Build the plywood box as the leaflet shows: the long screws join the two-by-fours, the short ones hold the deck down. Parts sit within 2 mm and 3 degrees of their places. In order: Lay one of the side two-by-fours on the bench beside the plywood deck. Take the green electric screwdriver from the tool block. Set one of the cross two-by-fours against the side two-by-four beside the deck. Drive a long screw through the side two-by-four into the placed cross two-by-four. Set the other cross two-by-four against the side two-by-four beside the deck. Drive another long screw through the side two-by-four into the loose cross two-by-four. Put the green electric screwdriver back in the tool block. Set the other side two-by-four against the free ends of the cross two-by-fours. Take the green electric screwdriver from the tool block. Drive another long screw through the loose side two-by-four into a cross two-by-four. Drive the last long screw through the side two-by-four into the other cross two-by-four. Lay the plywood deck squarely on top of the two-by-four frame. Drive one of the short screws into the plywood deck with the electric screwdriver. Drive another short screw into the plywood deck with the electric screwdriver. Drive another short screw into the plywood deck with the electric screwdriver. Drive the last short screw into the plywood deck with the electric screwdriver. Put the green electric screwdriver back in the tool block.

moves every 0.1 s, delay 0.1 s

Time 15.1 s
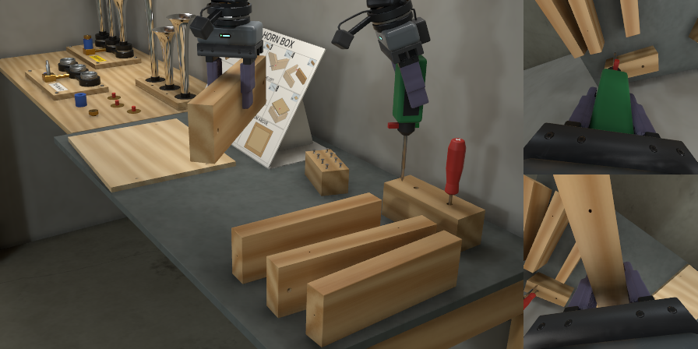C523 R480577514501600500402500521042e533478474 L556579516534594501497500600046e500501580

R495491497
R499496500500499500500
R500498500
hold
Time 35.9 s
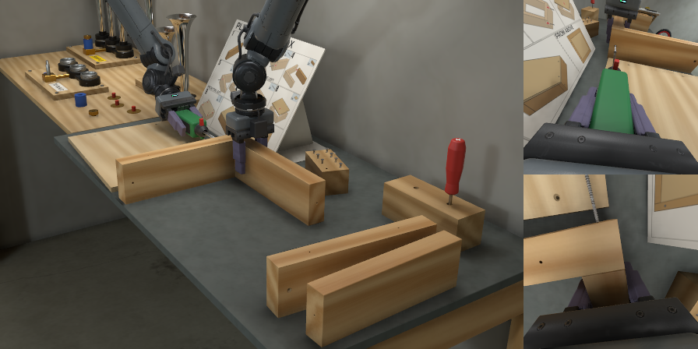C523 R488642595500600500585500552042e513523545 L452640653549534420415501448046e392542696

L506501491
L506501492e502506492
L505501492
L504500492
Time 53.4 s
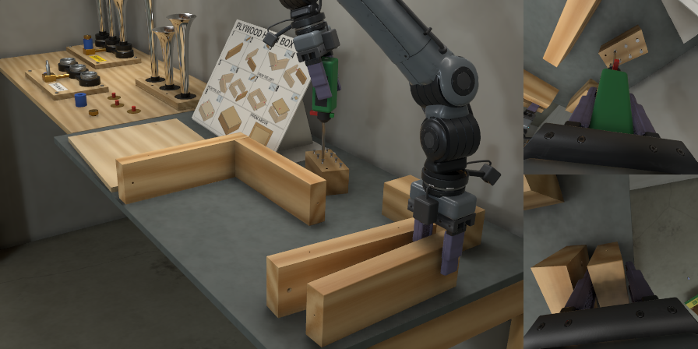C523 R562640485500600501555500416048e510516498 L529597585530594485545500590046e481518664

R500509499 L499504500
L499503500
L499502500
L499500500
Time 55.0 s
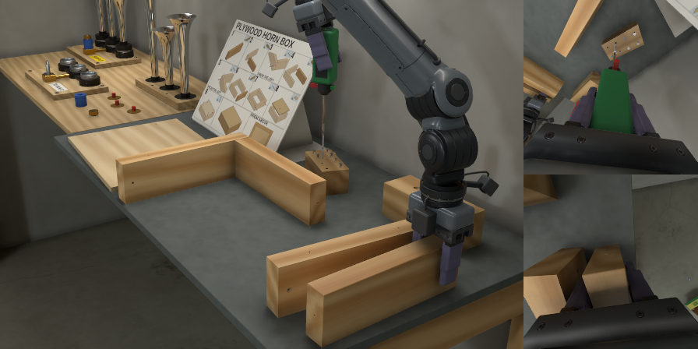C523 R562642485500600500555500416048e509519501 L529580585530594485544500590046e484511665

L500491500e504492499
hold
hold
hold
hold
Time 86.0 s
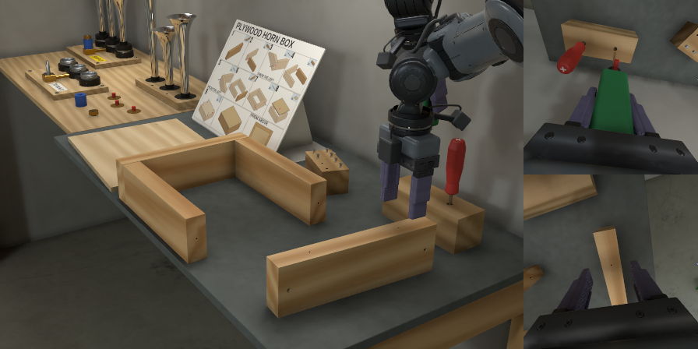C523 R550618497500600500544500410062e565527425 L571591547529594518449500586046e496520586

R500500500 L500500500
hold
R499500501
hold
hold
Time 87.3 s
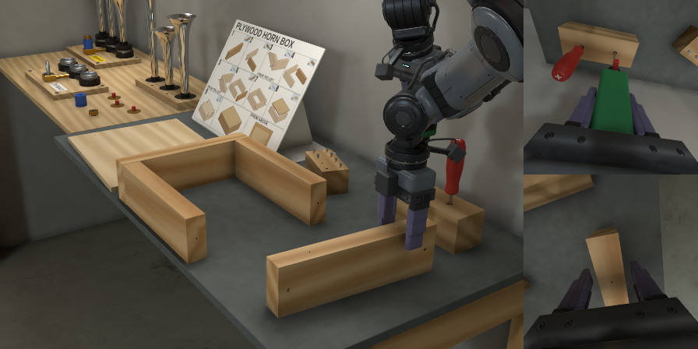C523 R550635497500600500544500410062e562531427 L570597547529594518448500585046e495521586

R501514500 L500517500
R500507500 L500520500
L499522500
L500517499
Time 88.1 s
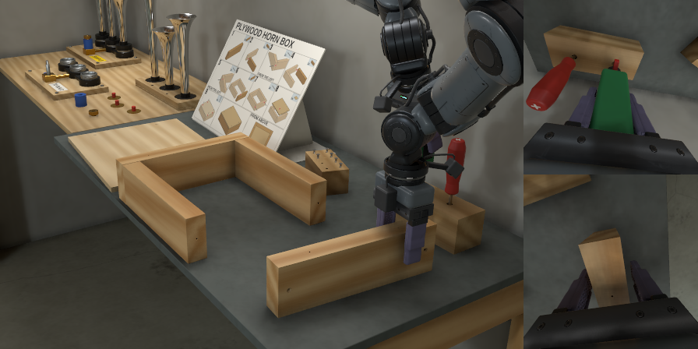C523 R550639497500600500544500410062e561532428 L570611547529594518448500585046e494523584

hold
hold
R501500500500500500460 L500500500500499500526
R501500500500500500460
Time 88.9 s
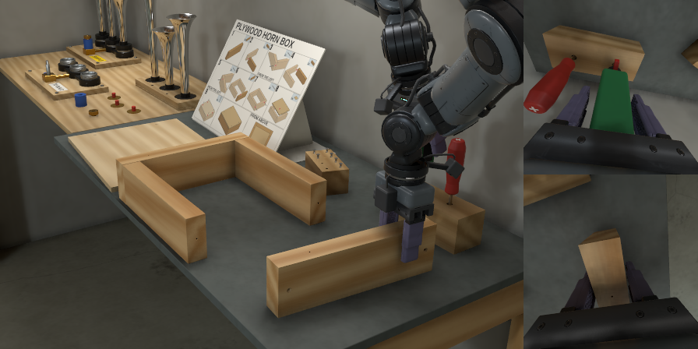C523 R550639497500600500544500410042e561532428 L570611547528594518447500585072e494523583

R500500500500500500490
R500500500500500500490
R500500500500500500490 L500498500
L500489500
L500478500
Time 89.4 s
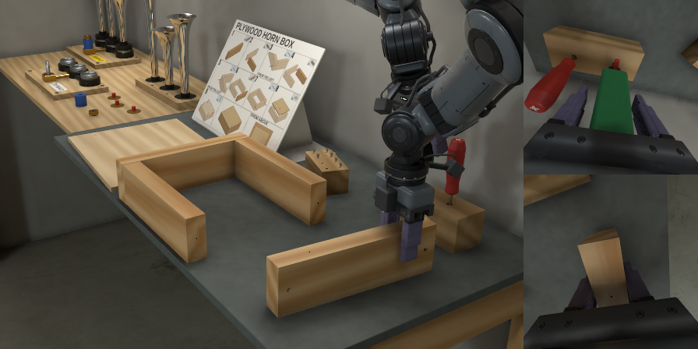C523 R550639497500600500544501410042e561532428 L570609547529594518447500585072e494523584

L500465500
L499455501e504493505
L497458504499500501500
L496466508499500502500
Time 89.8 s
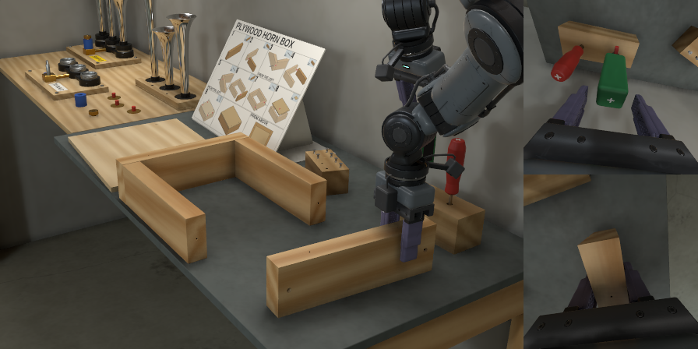C523 R550639497500600500544501410042e561532428 L570592548528594517447500585072e495521586

L494471511499500503500e512476515
L484482522497500506500e509465532
R500499501 L473495537495499509500e496469542
R500492501 L462509536495496509500e485479541
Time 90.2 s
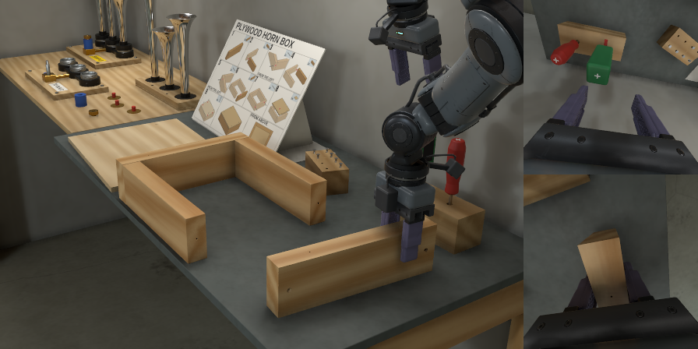C523 R550639497500600500544500410042e561532428 L563584558521597513447500585072e496510599

R500483501 L457518526496493506500e481484535
R499472498 L454525514496491504500e480490528
R499461499499500501500 L454528509497490503500e478501521
R500454500 L454529506498490502500e473513515
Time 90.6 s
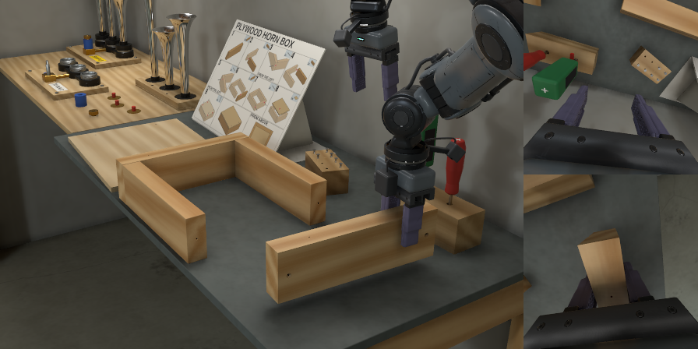C523 R550627497501600501544500410042e563529425 L543594566513599510437501577072e487506611

R499452501 L454529505499490502500e468520512
R491462509499499501500 L454529505498489501500e461526508
R481476518e506510527 L454529505498489501500e455529506
R471496526499498501500e508512538 L452528505499489502500e453528503
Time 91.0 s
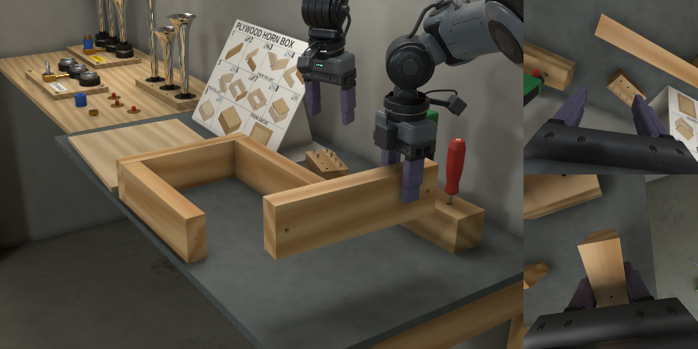C523 R546611501501600501545500411042e566529430 L523607568509599509425501566072e470517616

R468512530499497501500e507513544 L453527501498488501500e452524501
R466519531499497502500e497517543 L452524497498486501500e446526496
R466519531499497502500e486521538 L451520494498484501500e441527490
R467518529499497502500e482520534 L452516487498482501500e437527481
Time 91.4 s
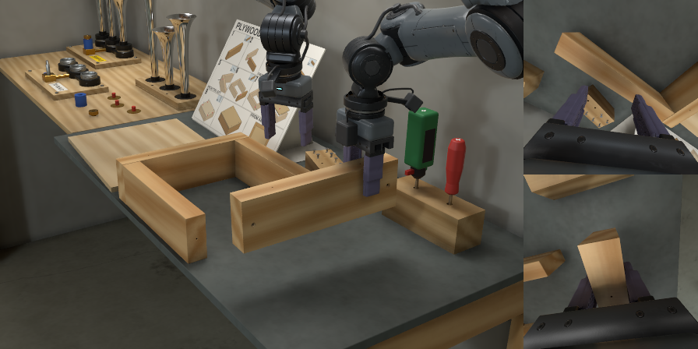C523 R532618514502600500549500413042e564537448 L501617567505600508412501548072e447528614

R468517528 L454511484498481501500e436524475
R473517524500498502500 L457506479498480500500e437520469
R478516521500498502500e483511518 L460501476498479500500e440515466
R483516516 L462497472498478500500e444508465
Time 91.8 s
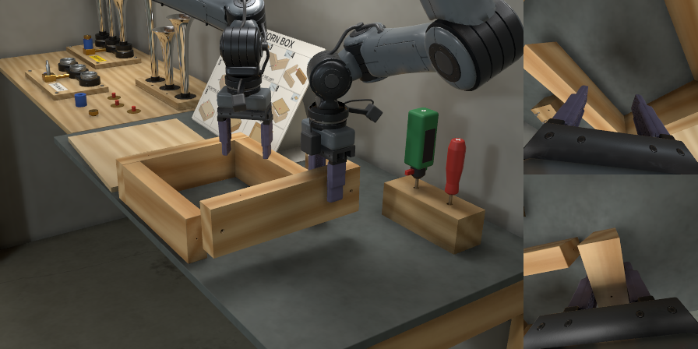C523 R520626526501600501552500414042e556543459 L482620559502600506402501519072e419537601

R487518513499499502500 L462492468498476500500e447501467
R492519509 L463488463498475500500e453494475
R496517506 L466485460498475500500e465488491
R497513504 L470484461498476499500e482485508
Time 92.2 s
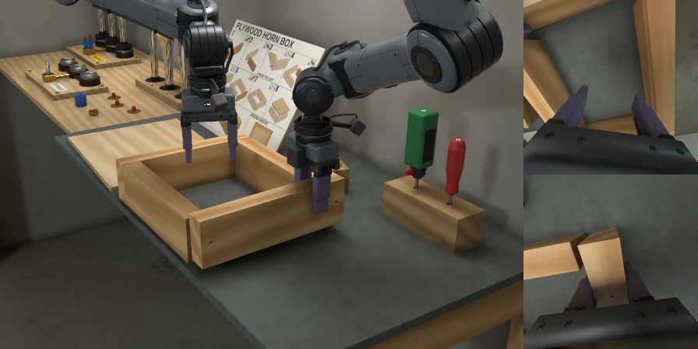C523 R516635530501600500552500415042e554544465 L466615544500600503402501481072e399536591

R498506501 L476486467498480499500e498488520
R500500500 L480488473498483499500e512492524
L483489476498484499500
L486492481499487500500
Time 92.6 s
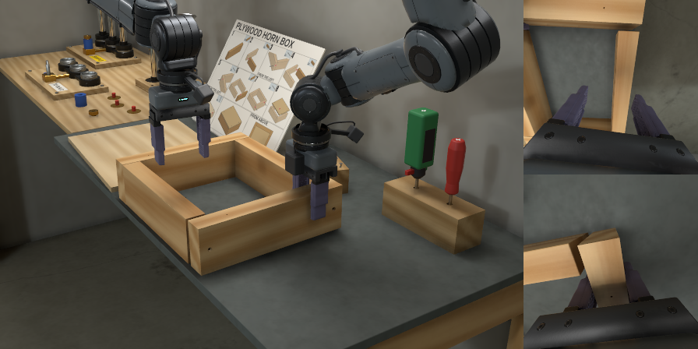C523 R516637531501600500553500415042e554544465 L456609531500600501411501454072e403532601

L489495487499492500500
L493498493499496500500
hold
R499499500499500502500 L500500499
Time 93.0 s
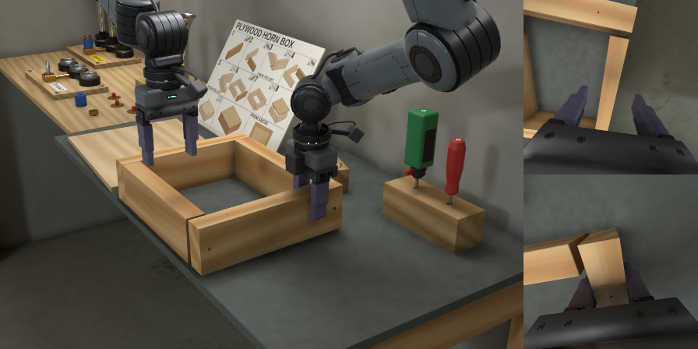C523 R516637531501600500553500415042e554544465 L453608528500600500415500447072e408532604

hold
R500499500
R499499501
R498501503
R497502505
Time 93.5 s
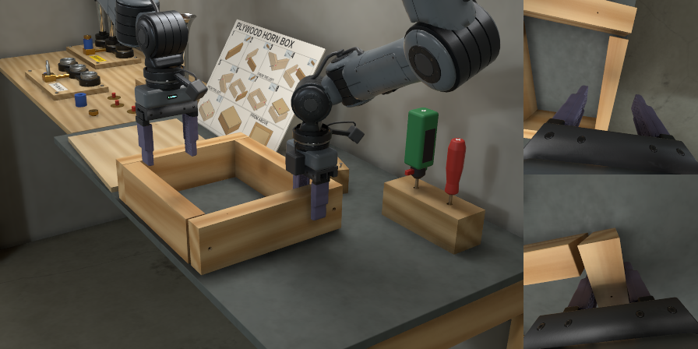C523 R515637531500600500553500415042e553545466 L453608527500600500415500448072e408532604

R497502506
R498501504
R499501503
R499501502
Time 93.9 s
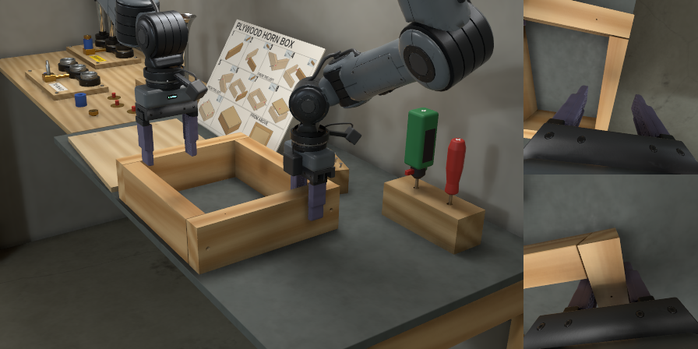C523 R514638533499600500553500415042e552545468 L453608527500600500415500448072e408532604

hold
R499499501
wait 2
R499500501501500499516 L500499500500500500486
hold
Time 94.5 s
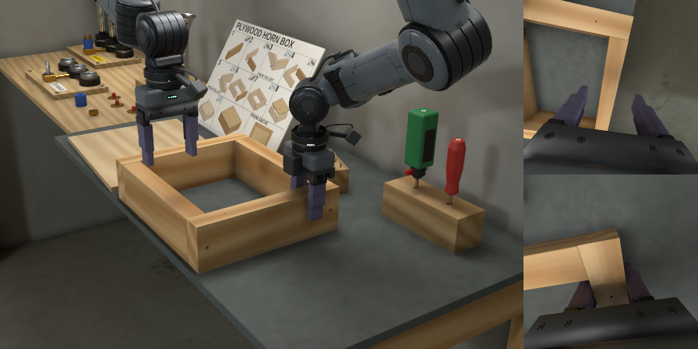C523 R514639533499600500553500415042e552545469 L453608527500600500415500448072e408532604

L499500501
hold
hold
L500500500
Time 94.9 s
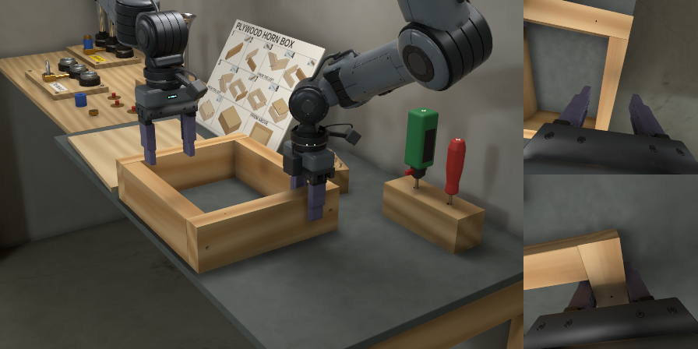C523 R514639533499600500553500415042e552545469 L453608527500600500415500448058e408532604

hold
hold
R501501500500500499500
hold
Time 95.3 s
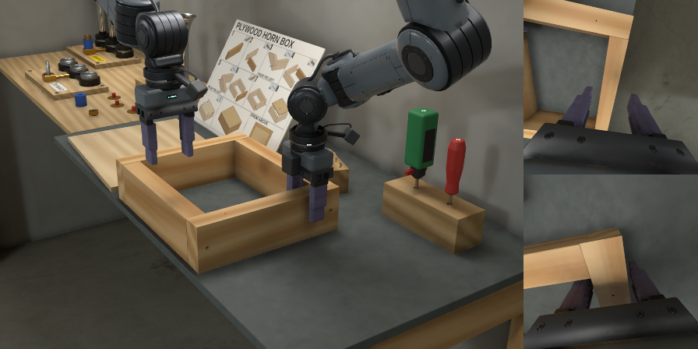C523 R514639534500600500553500415058e552545469 L453608528500600500415500448058e408532604

R500495500 L502502497
R500485499 L507508489
R500472499 L512515481
R500459499 L516520474
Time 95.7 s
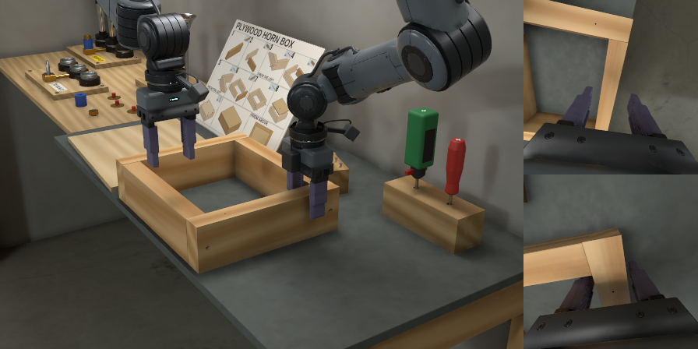C523 R514634534500600500553500415058e552545467 L455610524500600500415500448058e410536599

R501458500500503500500 L514520476e510521468
R504470503500507501500e502498511 L508515487e503512476
R505480503499511502500e533481528 L501511496
R509483503499513501500e542474530 L503510501
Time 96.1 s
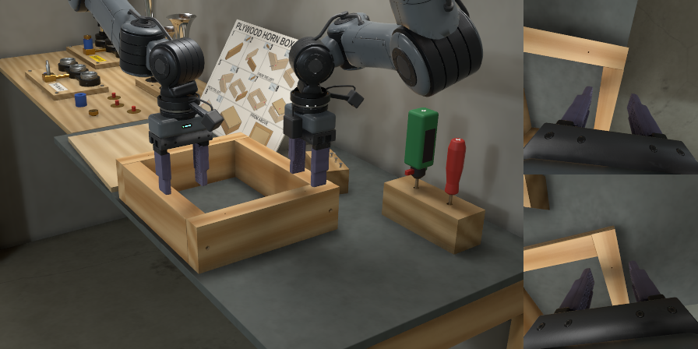C523 R514619534499600501546502411058e555543471 L459618516500600500415500448058e412542588

R513487500498517501500e532478519 L502506499500500500500
R512491499498523503500e523483508 L500502498
R515491503499526503500e522484503
R516490504500527503500e522483502
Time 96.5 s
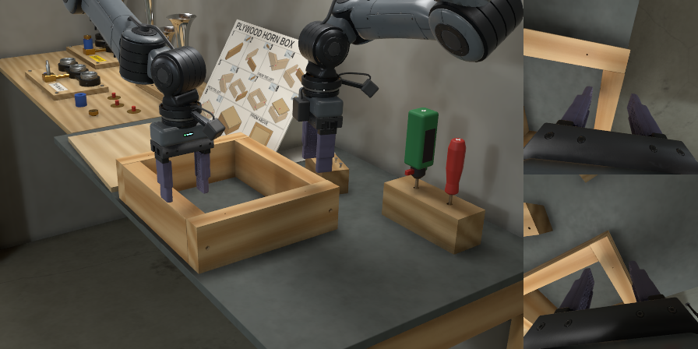C523 R520613535496600500518501402058e567534476 L460620516500600500415500448058e411543587

R514490503500527504500e521483500 L499500500
R513490503500527504500e520482499
R514489504500527503500e520481498
R513488504501527503500e519481497
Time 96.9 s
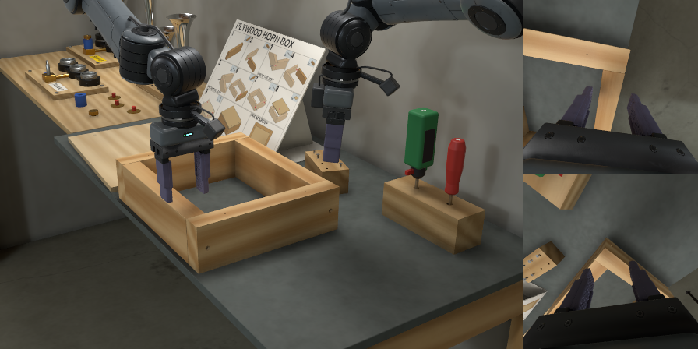C523 R526609536492600503476501403058e577526476 L460620516500600500415500448058e411543587

R513488503501527503500e519481496
R513488503501526503500e515484494
R513487504502526502500e509491489
R512487504502527502500e506496486
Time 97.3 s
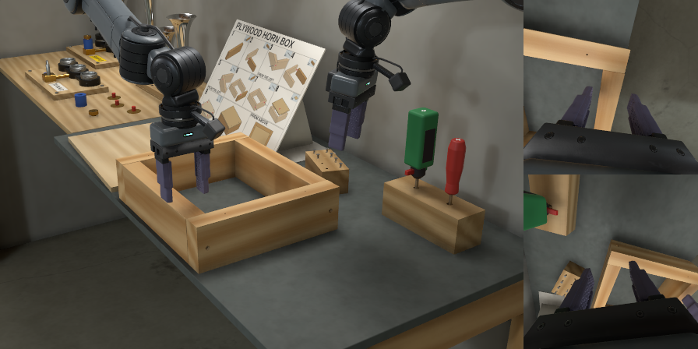C523 R532603538490599509439501420058e583520473 L460620516500600500415500448058e411543587

R512487503502527502500
R513487504502527502500
R514488503503527502500
R514487503503526501500
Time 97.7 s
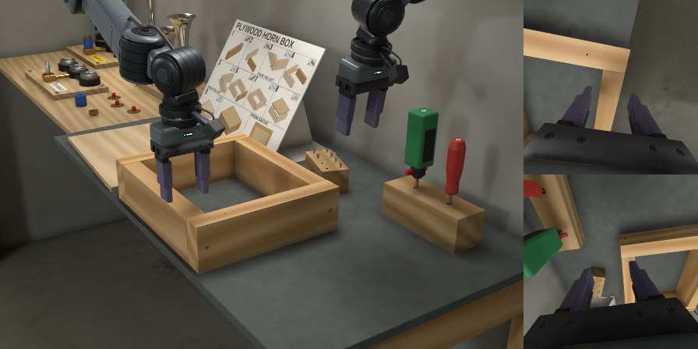C523 R538597539492598516412501452058e585519466 L460620516500600500415500448058e411543587

R514487504503526501500
R514487505503527501500
R514488503503527500500e506491499
R514489503503527500500e509487503
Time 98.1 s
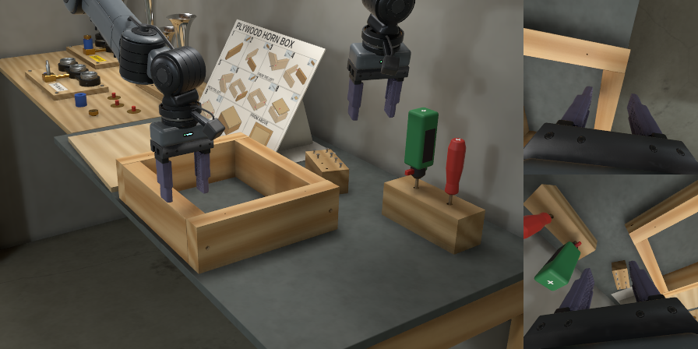C523 R544591541499597523400501491058e586517464 L460620516500600500415500448058e411543587

R516491503503527500500e506491503
R516493503503527500500e506490505
R516496503503527499500e506490508
R518498503503526499500e505489511
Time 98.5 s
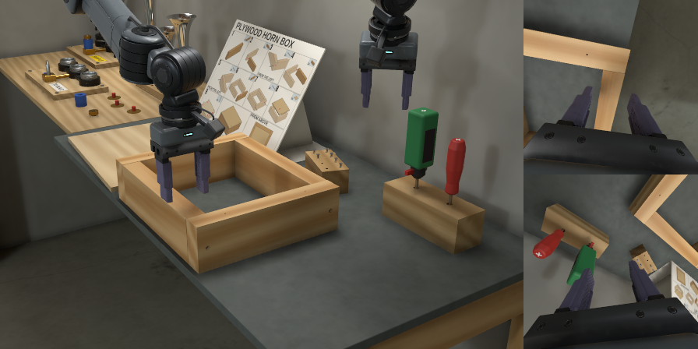C523 R551588542510596526405501533058e589512466 L460620516500600500415500448058e411543587

R517500503502526499500e503493512
R518501503502527499500e501496514
R517504502502526498500e502495515
R518505502502525498500e500497514
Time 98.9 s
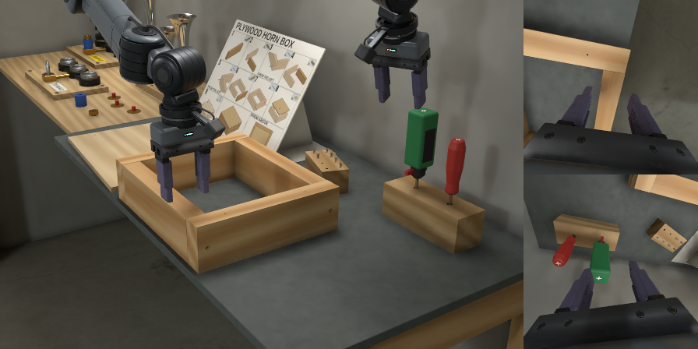C523 R559588543521595523426500567058e590510472 L460620516500600500415500448058e411543587

R514504502502520499500
R508503501501514499500e492514501
R504502500501507499500e491516497
Re495508498
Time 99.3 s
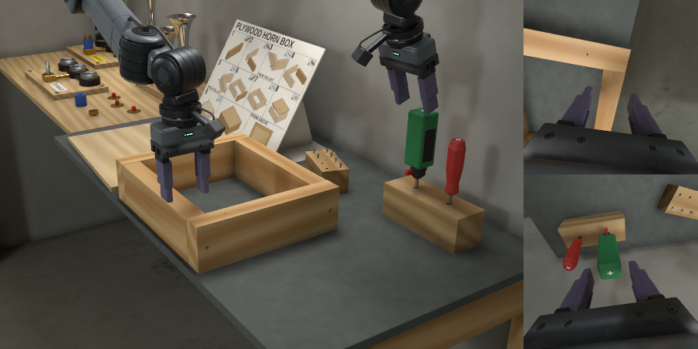C523 R564590544528594518447500585058e588513473 L460620516500600500415500448058e411543587

hold
R500500500500500500500
R500501500500500500514
R504506501 L501506500
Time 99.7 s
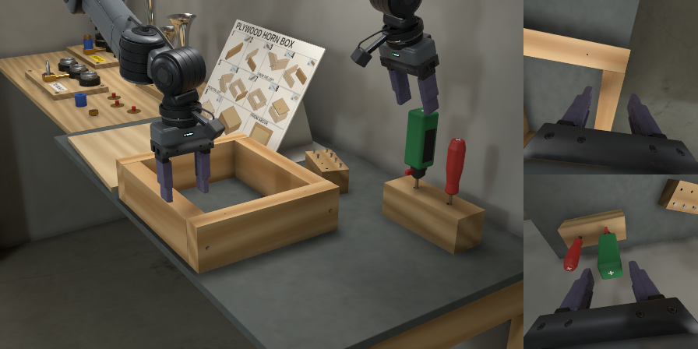C523 R565590544529594518447500585058e587514473 L460620516500600500415500448058e411543587

R508513503 L501513501e491502487
R509522505500501500500 L501521500e487502480
R509529506 L500527500e485502476
R508531505 L500527501e489502478
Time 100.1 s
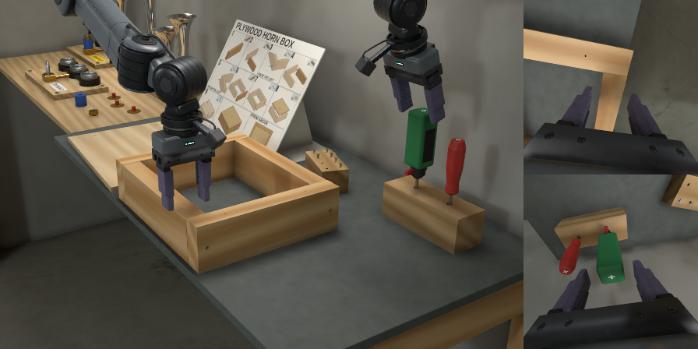C523 R568597545529594518448500585072e586516471 L460627516500600500415500448058e405544579

R506530503 L499524500
R504525502 L500519500
R501518501 L501514500
R500510500 L500508500
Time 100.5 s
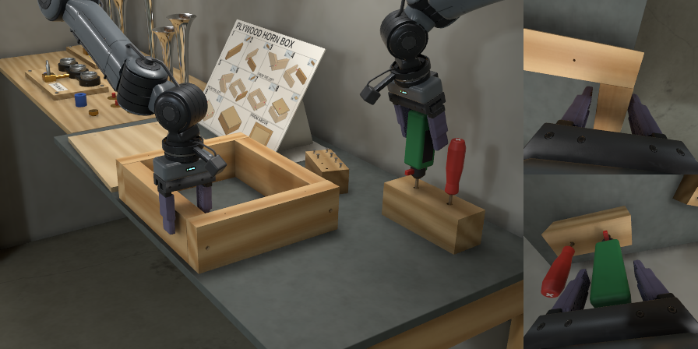C523 R570609547529594518448500585072e585518470 L460637516500600500415500448058e404544574

hold
hold
R500500500500500499460 L500499500500500500460
R500500500500500499460 L500500500500500500460
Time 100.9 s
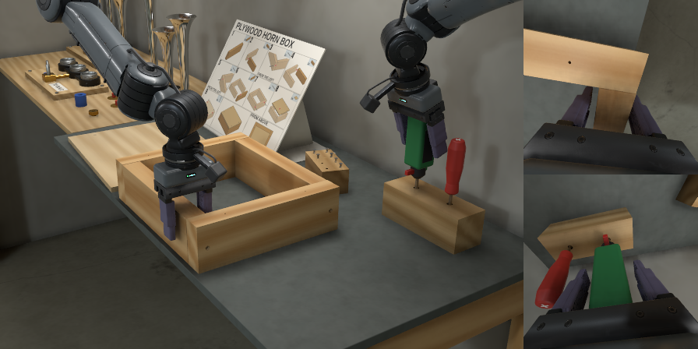C523 R570611547529594518448500585072e584519470 L460639516500600500415500448058e404544573

R500500500500500500460 L500500500500500500460
L501500500500500500460
R500500500500500500460 L501499500500500500490
R500500501500500500460 L501499500500500500490
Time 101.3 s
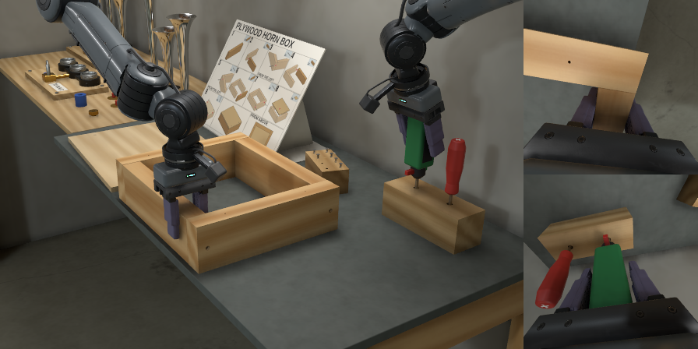C523 R570611547530594518448500585047e584519470 L460639516500600500415500448042e404544573

R500499500500500500490 L501499500500500500490
R500493500500500500490
R500485500500500500490e504495500
R500473500e506492501
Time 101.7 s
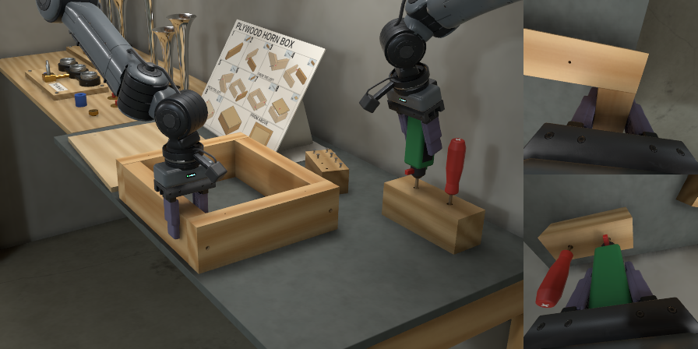C523 R570609547530594518448500585046e585518470 L460639516500600500415500448042e404544573

R500462501e507491502
R499455502500499500500e506490506
R497453505500498500500e508485514
R486464516500491500500e509477529
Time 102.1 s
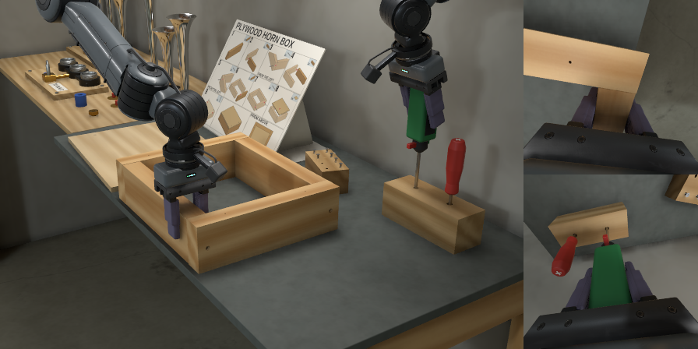C523 R570592547529594519447500585046e588513473 L460639516500600500415500447042e403544573

R474480530499484500500e507472542
R467492537499480500500e500476545
R465496538500479500500e493488538
R464498538500478500500e488498532
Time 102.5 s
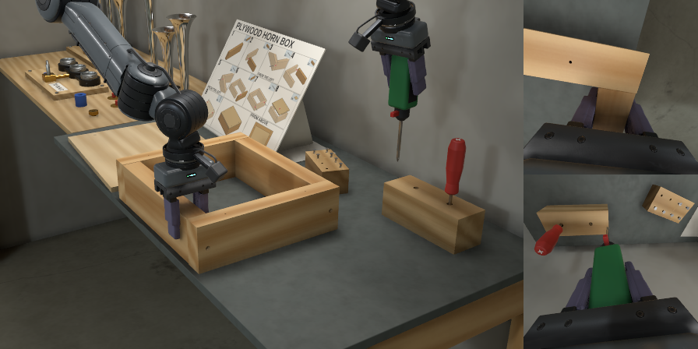C523 R558585560524594525428500569046e588504491 L460639516500600500415500447042e403544573

R464499538500478500500e485500531
R464498538500478501500e484499530
R464498538500478501500e483498530
R465499538500478500500
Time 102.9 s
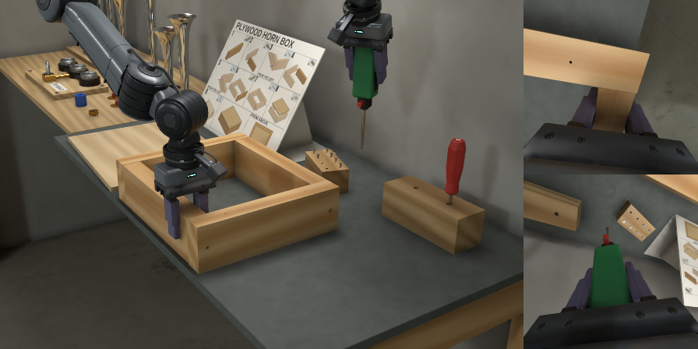C523 R542585577514594531409500541046e581503505 L460639516500600500415500447042e403544573

R465499537500479500500
R468502532500481501500
R474506526500484500500
R484511517500490500500
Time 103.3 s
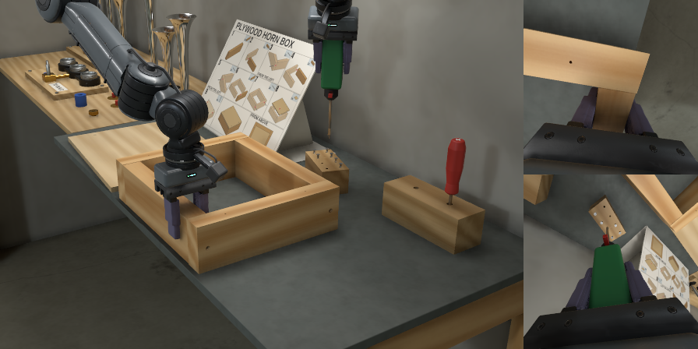C523 R528586593504594533401500511046e572503516 L460639516500600500415500447042e403545573

R493514508500496500500
R499511501500499500500
hold
hold
